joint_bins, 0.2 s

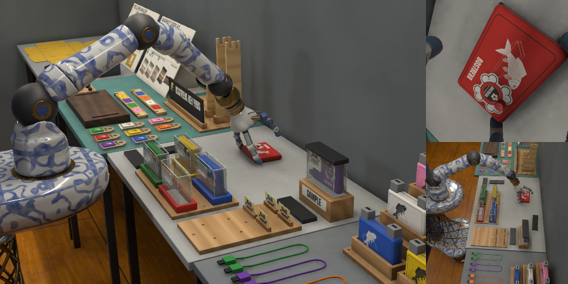R joints -11 59 4 74 -31 20 -139, 737 122 34, 50 -2 -87, -87 4 -50, 135, tips 0 -69 147, 68 38 147, -69 39 147. Torso joints 548. Base. Camera -115 -1612 780, 35 87 -35, 92 -39 -4

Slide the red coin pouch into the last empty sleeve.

128 127 128 128 128 128 128 218 128 128 128 128 128 128 128 128 128 128 128 128 128
